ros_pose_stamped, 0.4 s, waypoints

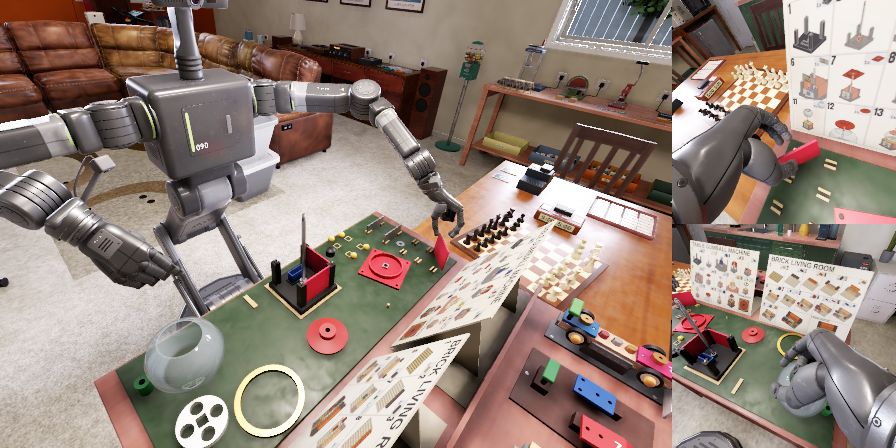R 413 -293 240, -4 55 -84, 100 8 1, 14, tips 15 26 124, 15 68 126, 6 43 74, -10 41 66, -21 39 59. L 670 382 120, 19 -20 -96, -73 -68 0, 29, tips 15 -25 124, 23 -69 125, 6 -70 126, -10 -40 66, -22 -40 59. Base. Camera 918 -409 680, -53 61 -59, 72 69 7
right_pose: {position: {x: 0.4128, y: -0.2927, z: 0.2398}, orientation: {x: -0.648, y: -0.706, z: -0.196, w: 0.208}}
right_gripper: {position: 0.0144}
right_thumb: {thumb_x: 0.0152, thumb_y: 0.0263, thumb_z: 0.1241}
right_index: {index_x: 0.0154, index_y: 0.0681, index_z: 0.1257}
right_middle: {middle_x: 0.0064, middle_y: 0.0432, middle_z: 0.0741}
right_ring: {ring_x: -0.0096, ring_y: 0.0405, ring_z: 0.0660}
right_little: {little_x: -0.0210, little_y: 0.0390, little_z: 0.0592}
left_pose: {position: {x: 0.6698, y: 0.3821, z: 0.1200}, orientation: {x: 0.908, y: -0.395, z: 0.127, w: 0.054}}
left_gripper: {position: 0.0295}
left_thumb: {thumb_x: 0.0147, thumb_y: -0.0247, thumb_z: 0.1242}
left_index: {index_x: 0.0233, index_y: -0.0686, index_z: 0.1255}
left_middle: {middle_x: 0.0059, middle_y: -0.0696, middle_z: 0.1257}
left_ring: {ring_x: -0.0097, ring_y: -0.0403, ring_z: 0.0659}
left_little: {little_x: -0.0215, little_y: -0.0395, little_z: 0.0592}
base: {forward: 0.0000, left: 0.0000, turn_left: 0.000}

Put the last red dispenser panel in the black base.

right_pose: {position: {x: 0.4128, y: -0.2926, z: 0.2398}, orientation: {x: -0.648, y: -0.706, z: -0.196, w: 0.208}}
right_gripper: {position: 0.0147}
right_thumb: {thumb_x: 0.0153, thumb_y: 0.0258, thumb_z: 0.1241}
right_index: {index_x: 0.0153, index_y: 0.0679, index_z: 0.1257}
right_middle: {middle_x: 0.0063, middle_y: 0.0435, middle_z: 0.0737}
right_ring: {ring_x: -0.0097, ring_y: 0.0406, ring_z: 0.0661}
right_little: {little_x: -0.0210, little_y: 0.0397, little_z: 0.0584}
left_pose: {position: {x: 0.6729, y: 0.3869, z: 0.1089}, orientation: {x: 0.915, y: -0.380, z: 0.130, w: 0.049}}
left_gripper: {position: 0.0299}
left_thumb: {thumb_x: 0.0147, thumb_y: -0.0248, thumb_z: 0.1242}
left_index: {index_x: 0.0233, index_y: -0.0687, index_z: 0.1255}
left_ring: {ring_x: -0.0097, ring_y: -0.0404, ring_z: 0.0651}
left_little: {little_x: -0.0213, little_y: -0.0394, little_z: 0.0586}
base: {forward: 0.0001, left: 0.0000, turn_left: 0.000}
